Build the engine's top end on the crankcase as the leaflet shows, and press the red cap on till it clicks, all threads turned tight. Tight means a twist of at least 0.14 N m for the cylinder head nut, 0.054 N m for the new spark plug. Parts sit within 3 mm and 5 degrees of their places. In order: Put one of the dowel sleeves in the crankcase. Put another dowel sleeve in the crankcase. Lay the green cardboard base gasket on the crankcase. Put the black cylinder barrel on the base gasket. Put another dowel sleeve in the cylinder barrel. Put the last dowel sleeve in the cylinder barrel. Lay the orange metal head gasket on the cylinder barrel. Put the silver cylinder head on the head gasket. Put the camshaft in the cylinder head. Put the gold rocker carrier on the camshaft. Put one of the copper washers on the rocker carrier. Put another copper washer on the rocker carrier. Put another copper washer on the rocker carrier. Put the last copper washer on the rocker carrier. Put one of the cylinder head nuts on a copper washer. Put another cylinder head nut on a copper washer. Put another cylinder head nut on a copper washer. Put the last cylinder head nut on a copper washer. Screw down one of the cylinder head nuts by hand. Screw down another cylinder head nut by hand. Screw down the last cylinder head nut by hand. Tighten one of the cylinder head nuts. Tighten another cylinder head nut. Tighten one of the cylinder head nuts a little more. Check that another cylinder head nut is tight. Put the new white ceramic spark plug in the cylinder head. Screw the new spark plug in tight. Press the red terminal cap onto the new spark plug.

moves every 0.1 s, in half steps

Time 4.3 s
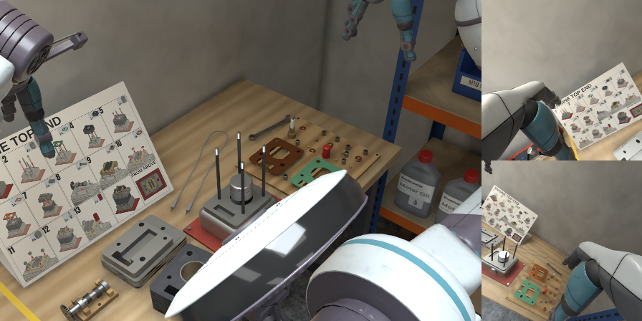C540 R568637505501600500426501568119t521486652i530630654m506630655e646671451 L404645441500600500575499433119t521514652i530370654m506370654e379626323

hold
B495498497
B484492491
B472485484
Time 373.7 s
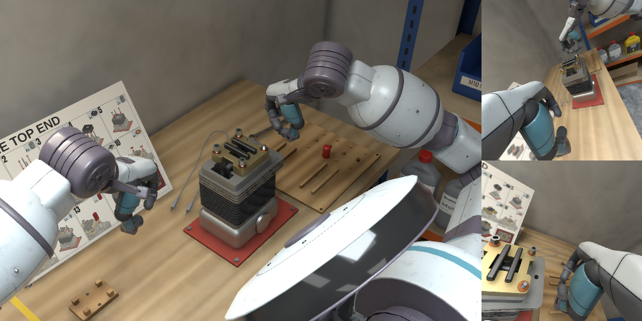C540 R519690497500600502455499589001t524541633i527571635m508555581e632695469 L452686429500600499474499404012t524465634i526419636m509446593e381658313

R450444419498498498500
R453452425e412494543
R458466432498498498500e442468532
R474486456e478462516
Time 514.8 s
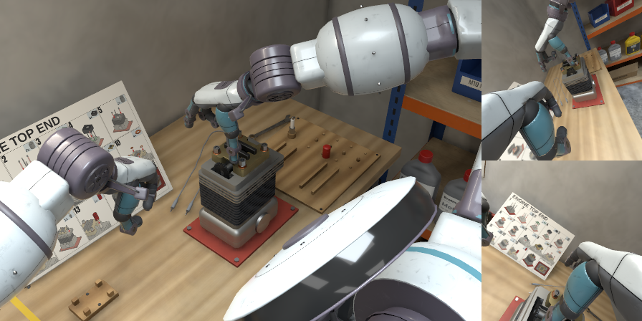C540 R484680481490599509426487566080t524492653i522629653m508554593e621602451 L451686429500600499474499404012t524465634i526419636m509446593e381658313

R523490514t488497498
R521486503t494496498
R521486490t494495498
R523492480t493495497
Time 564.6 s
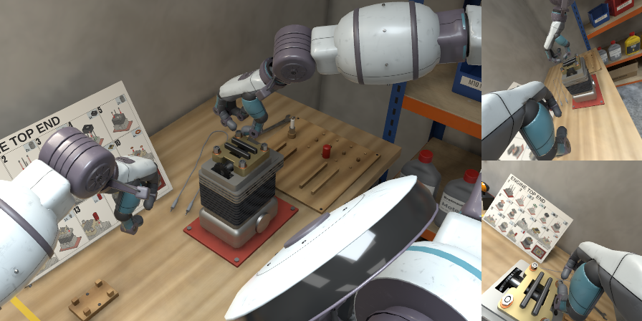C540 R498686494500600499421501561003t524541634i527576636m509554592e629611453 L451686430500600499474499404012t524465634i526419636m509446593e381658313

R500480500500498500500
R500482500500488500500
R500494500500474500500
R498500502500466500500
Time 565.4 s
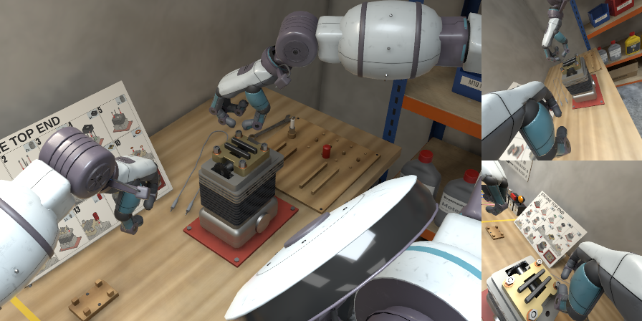C540 R498683494501600499405501531003t524541634i527576636m509554592e632622458 L451686430500600499474499404012t524465634i526419636m509446593e381658313

R500504500500470500500
R500512502498482500500
R498516502
R498512500500498500500
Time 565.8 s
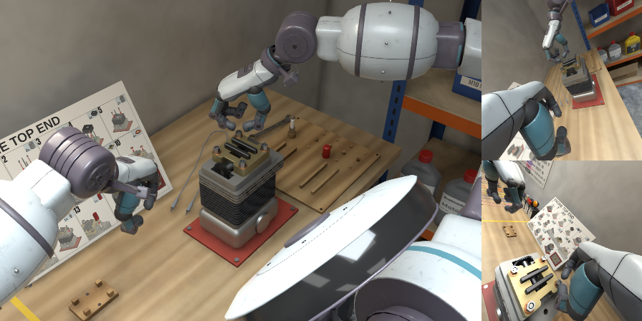C540 R497685494501600499402501518003t524541634i527576636m509554592e632626461 L452686430500600499474499404012t524465634i526419636m509446593e381658313

hold
R500500498500500500500
hold
Rt500502500i500498500
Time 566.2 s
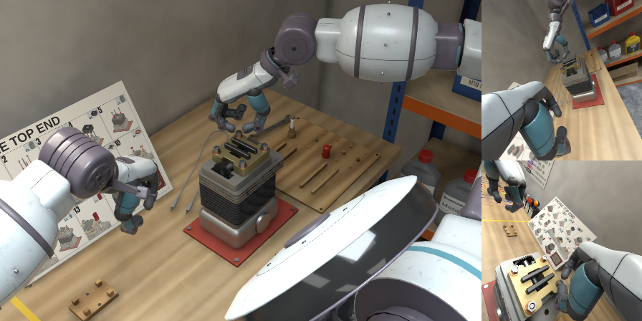C540 R497686494501600499401501517003t524541634i527576636m509554592e631626461 L452686430500600499474499404012t524465634i526419636m509446593e381658313

Rt500505500i501495500
Ri501494500
Rt500504500i501494500
Rt500502498i500497498
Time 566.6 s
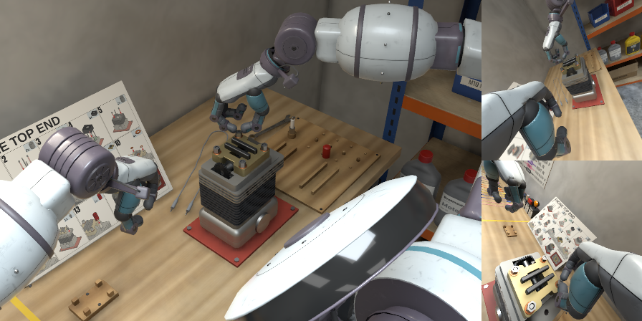C540 R497686494501600499401501517000t524544635i527572637m509554592e631626461 L451686430500600499474499404012t524465634i526419636m509446593e381658313

Rt501509494i501490494m500500497
Rt502516491i503485490m500499496
Rt503518489i504483489
Rt503519489i504481489m500500496
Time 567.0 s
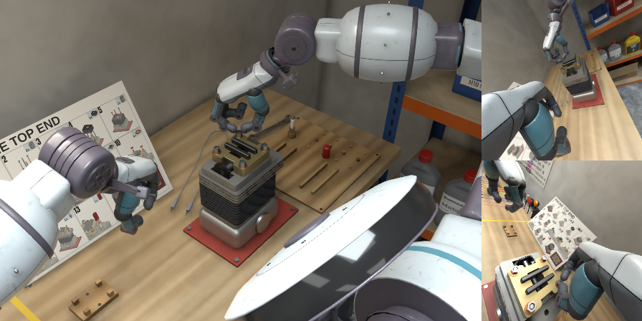C540 R497686494501600499402501517000t524545634i527572636m509553589e631626461 L451686430500600499474499404012t524465634i526419636m509446593e381658313

R502500500m500500496
Rm500500496
Rm500500496
hold
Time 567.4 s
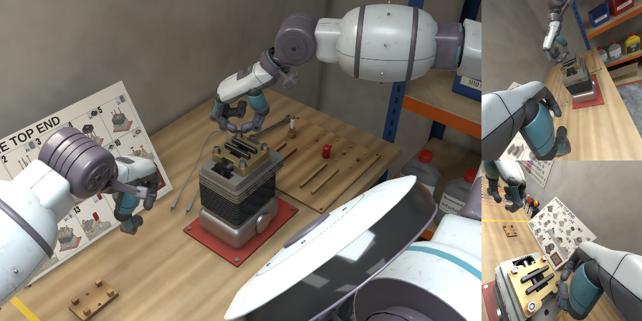C540 R497686494501600499402501517000t524545634i527572636m509554583e632626461 L451686430500600499474499404012t524465634i526419636m509446593e381658313

Rm500500496
hold
hold
Rm500502498
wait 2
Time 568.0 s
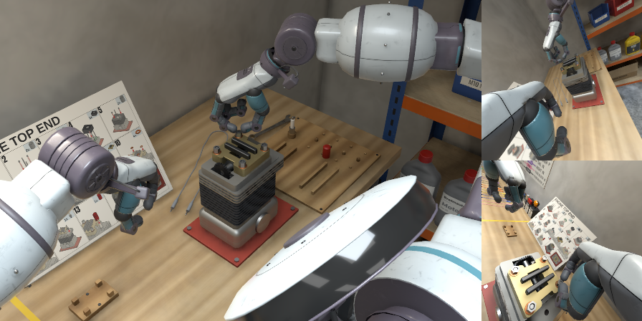C540 R497686494501600499402501517000t524545634i527572636m509556579e632626461 L451686430500600499474499404012t524465634i526419636m509446593e381658313

hold
R502500502500502500500
R502500502500512500500
R502500502500524500500
R502500500500530500500
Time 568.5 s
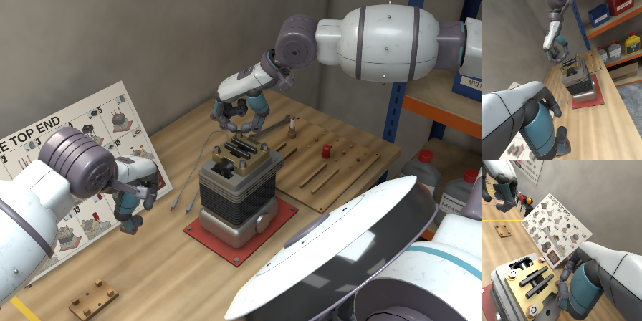C540 R497686494501600499404501528000t523545634i527571636m509556579e632625460 L451686429500600499474499404012t524465634i526419636m509446593e381658313

R502500500500530500500
R502500500500520500500
hold
hold
hold
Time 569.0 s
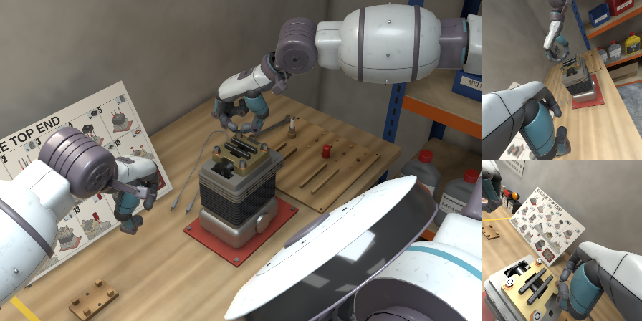C540 R498686494500600499408501539000t523545634i527571636m509556579e632621458 L451686430500600499474499404012t524465634i526419636m509446593e381658313

R502500500500512500500
R502500500500524500500
R502500500500532500500
R502500498500530498500
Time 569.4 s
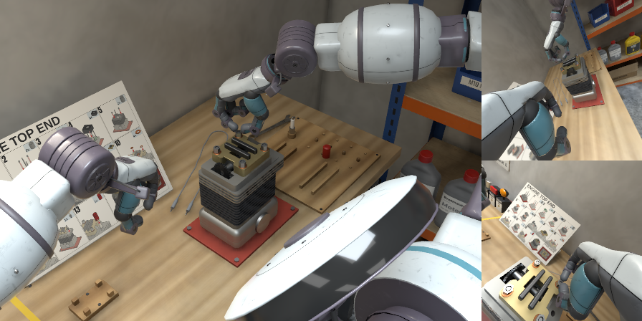C540 R498686494500600499414501551000t522545634i527571636m509556579e631616455 L451686429500600499474499404012t524465634i526419636m509446593e381658313

R502500500500520498500
R500500500502508500500
hold
hold
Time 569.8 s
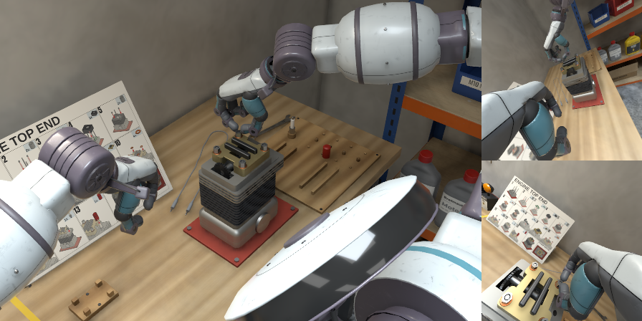C540 R498686494500600499419501559000t522545634i527570636m509556579e630612454 L452686430500600499474499404012t524465634i526419636m509446593e381658313

R500500498500512498500
R502500498500526498500
R499500496500532500500
R500500498500530500500e476456480
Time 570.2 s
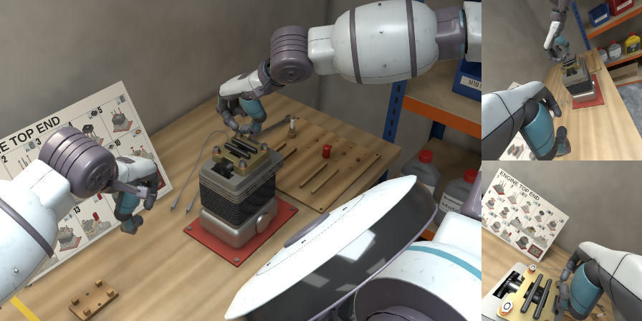C540 R498686494501600499426501568000t522545634i527570636m509556579e627607451 L451686430500600499474499404012t524465634i526419636m509446593e381658313

R500500498500518500500
R500500498500508500500t507519489i504483489
hold
hold
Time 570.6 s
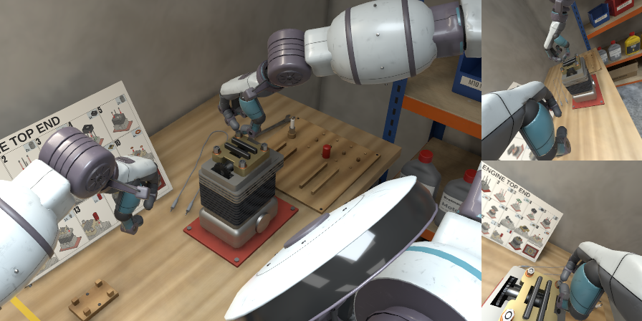C540 R498686494500600499434501575000t521545634i527571636m509556579e625603450 L452686430500600499474499404012t524465634i526419636m509446593e381658313

R498502498500512500500
R497502496500526500500
R497502496500532498500
R497502496500530498500
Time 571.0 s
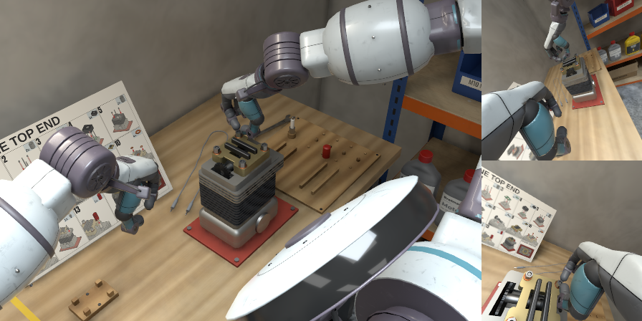C540 R499686494500600499446501584000t520545634i527570636m509556579e621598448 L452686430500600499474499404012t524465634i526419636m509446593e381658313

R497502496500520500500
hold
hold
Rt510519489
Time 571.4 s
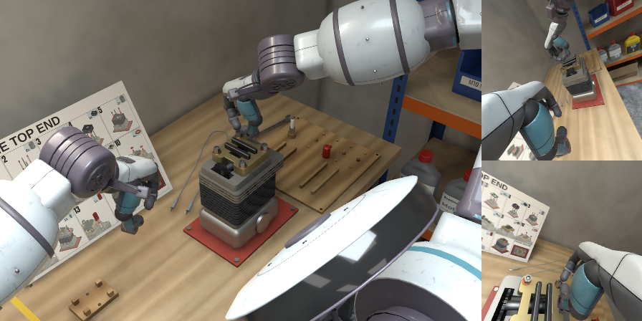C540 R499686494500600499453501588000t520545634i527570636m509556579e619595446 L452686430500600499474499404012t524465634i526419636m509446593e381658313

R495502497500502498500
R495502497500512498500
R495502497500524500500e476486500
R495502495502530500500e477498510
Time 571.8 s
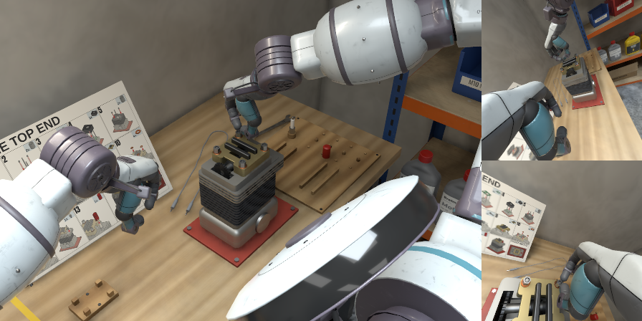C540 R499686494500600499461501592000t521545634i527570636m509556579e616594446 L452686430499600499474499404012t524465634i526419636m509446593e381658313

R493502495500530500500e479508518
R493502495500520498500
hold
hold
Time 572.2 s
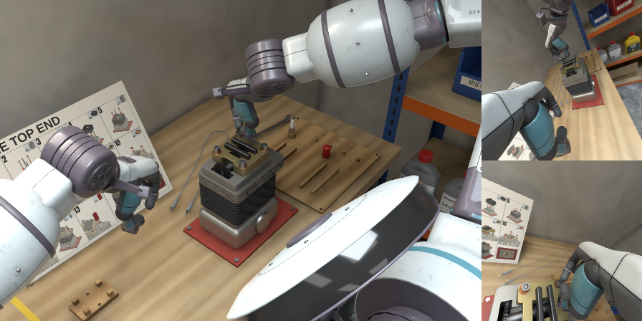C540 R500686494501600499475501597000t521546633i527570635m509556579e614594448 L452686430499600499474499404012t524465634i526419636m509446593e381658313

R491502495500508500500e487498504
R491502495500518500500e482502511
R489502496500522500500e481508517
R489502496500522500500t506517490e478502514
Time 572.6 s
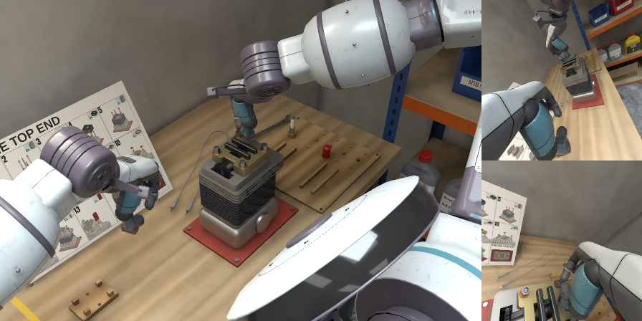C540 R500686493500600499485501599000t520546633i527569635m509556579e612595449 L452686430499600499474499404012t524465634i526419636m509446593e381658313

hold
R489502498500504498500
hold
hold
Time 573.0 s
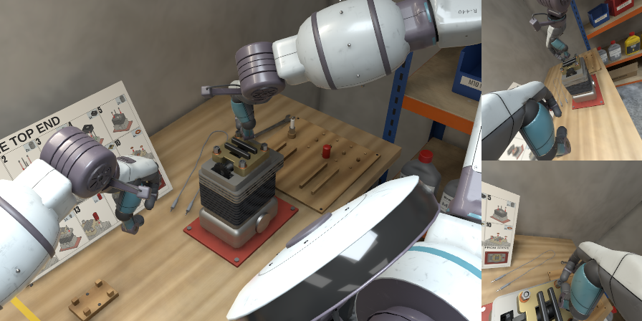C540 R500686493500600499491501600000t519547632i527569635m509556579e611595450 L452686430499600499474499404012t524465634i526419636m509446593e381658313

R496500501500500500500
hold
R496500499
hold
R498500500
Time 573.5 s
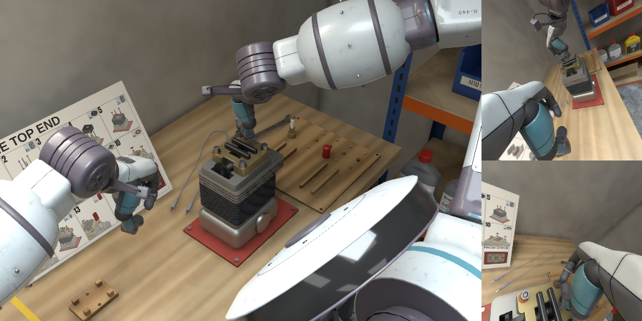C540 R500686494500600499491501600000t519547632i528567634m509556579e611595450 L452686430500600499474499404012t524465634i526419636m509446593e381658313

hold
Rt507516492i503485491
R497498494t505513494i503486493
Rt505512494i503487493
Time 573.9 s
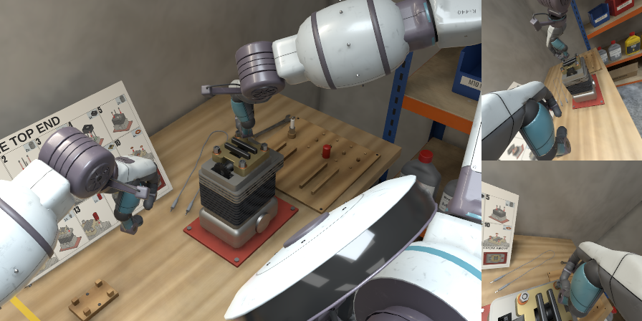C540 R500686494500600499491501600000t522553631i528566634m509556579e611595450 L451686430500600499474499404012t524465634i526419636m509446593e381658313

hold
Rt505511493
R500500498i504487492
hold
Rt504510492i504488492
hold
Rt504509492i503489492
Rt504507494i504492494m500500501
Rt502499498i502501498m500499505
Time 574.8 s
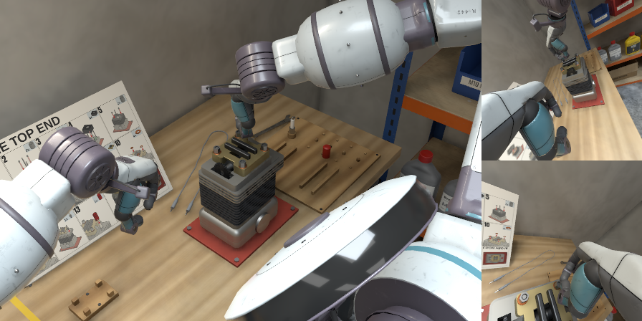C540 R500686495501600499491501600000t522552629i529565633m509556579e611595450 L451686430500600499474499404012t524465634i526419636m509446593e381658313

Rt501488502i500511502m500500507
Rt499484504i495516505m500498510
R500498500t500487504m500499509
R500500502t500495502i498505502
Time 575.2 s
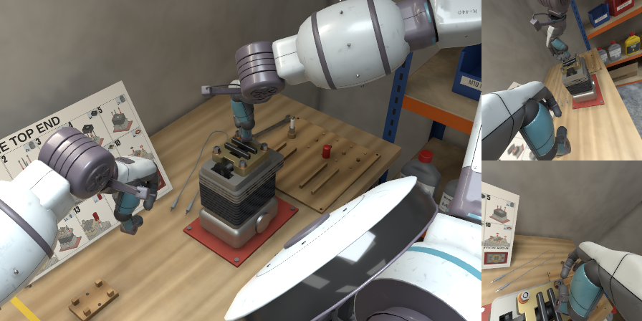C540 R500686494501600499491501600008t523538632i529579636m509554589e611595450 L451686429500600499474499404012t524465634i526419636m509446593e381658313

Rt501500501i499500500m500501503
Rt500502500i498498499
Rt500502500
Ri499498500
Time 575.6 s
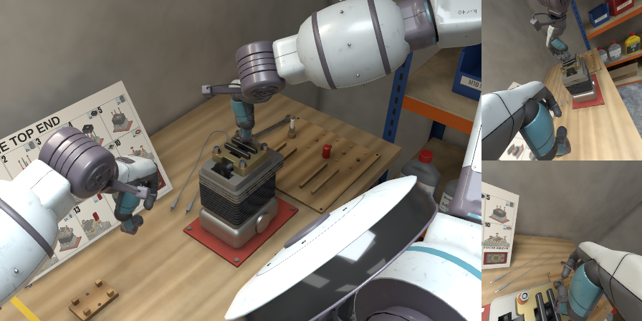C540 R500686494500600499491501600008t523539633i527578635m509555592e611595450 L451686430500600499474499404012t524465634i526419636m509446593e381658313

Rt500501500
Rt500501500i500498500
hold
R498494498t501501500
R493484493
R490480491500492500500t501502500i500499500
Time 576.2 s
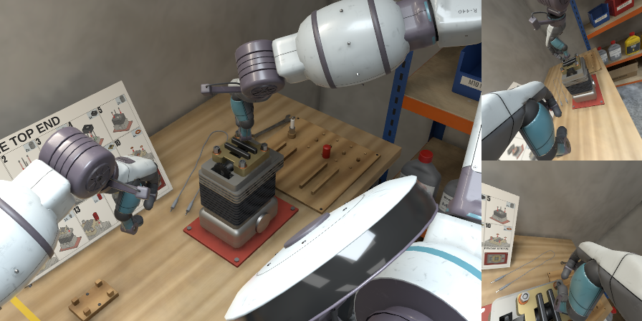C540 R499685494500600499491501600005t524540633i527576636m509555592e611595450 L452686430500600499474499404012t524465634i526419636m509446593e381658313

R493486495500476500500t500501500
R496496499500466500500
R498502502498462500500
R498502502498460500500
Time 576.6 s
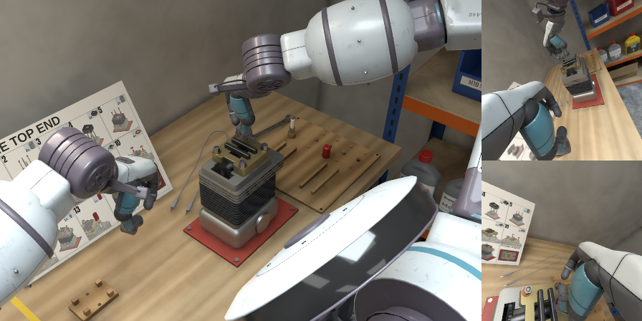C540 R498683493501600499470501595004t524541633i527575636m509555592e617599451 L452686430500600499474499404012t524465634i526419636m509446593e381658313

R498502500500460502500
R498500498500462502500
R500500500500462502500
R498500500500460500500
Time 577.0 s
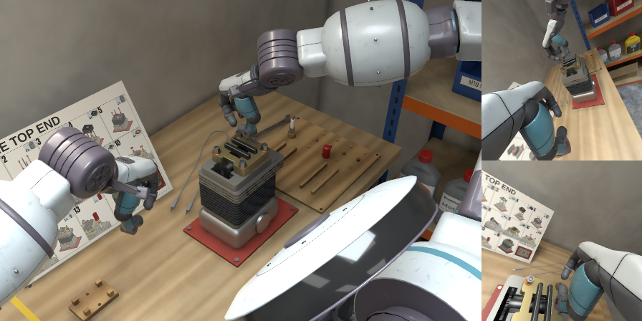C540 R497683493501600499445501583004t524541633i527575636m509555592e625609454 L451686429500600499474499404012t524465634i526419636m509446593e381658313

R498502502500460500500
R496502501498462500500
R498500500498462502500
R498500500498462502500
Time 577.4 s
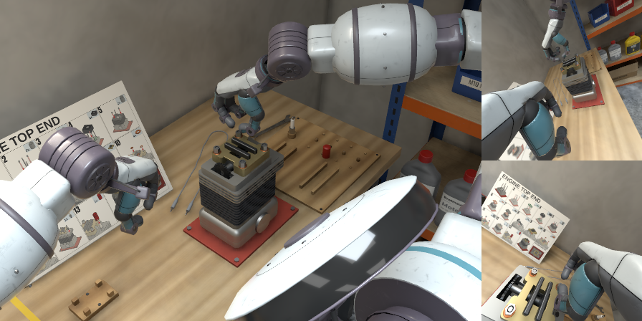C540 R497683493501600499423501564004t524541633i527575636m509555592e630617457 L451686430500600499474499404012t524465634i526419636m509446593e381658313

R498502500500462502500
R498506500500468500500
R498514500
R500516500
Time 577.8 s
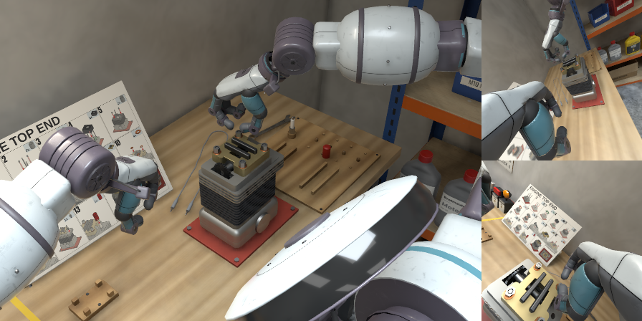C540 R496685493501600499412501547004t524541633i527575636m509555592e631623459 L452686430500600499474499404012t524465634i526419636m509446593e381658313

R500510498
hold
R500502500
hold
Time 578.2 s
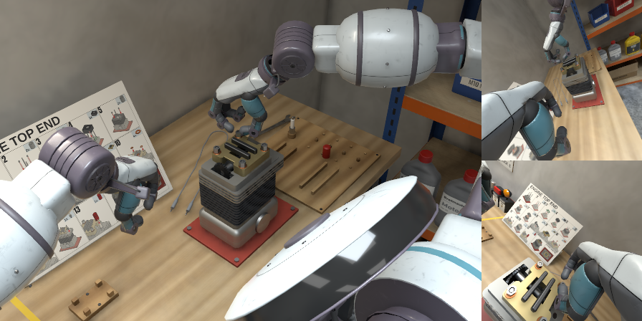C540 R496686492501600499412501547004t524541633i527575636m509555592e631624460 L452686429500600499474499404012t524465634i526419636m509446593e381658313

hold
Ri500498500
Rt500504500i500495500
hold
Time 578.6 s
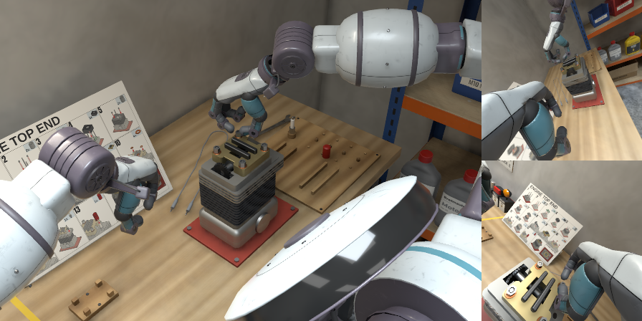C540 R496686493501600499412501547002t524541633i527573636m509555592e631624460 L451686430500600499474499404012t524465634i526419636m509446593e381658313

Rt500499500i501495500
Rt500499500i501495500
Rt500500499i500499500
Rt501507497i501495496m500500499
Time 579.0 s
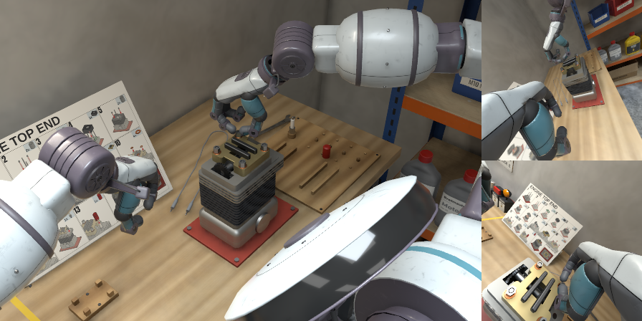C540 R496686493501600499412501547000t524541633i527569636m509555592e631624460 L451686430500600499474499404012t524465634i526419636m509446593e381658313

Rt502515493i502489492m500499496
Rt503520490i504484489
Rm500500496
Ri504482489m500500496
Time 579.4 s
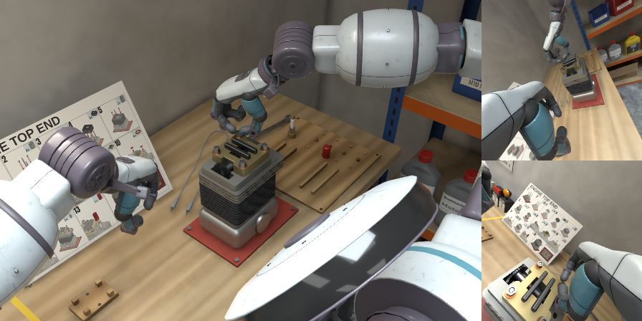C540 R496686493501600499412501547000t524542633i527570636m509554588e631624460 L452686430500600499474499404012t524465634i526419636m509446593e381658313

Rt503520490m500500496
Rm500500496
hold
Rm500500496
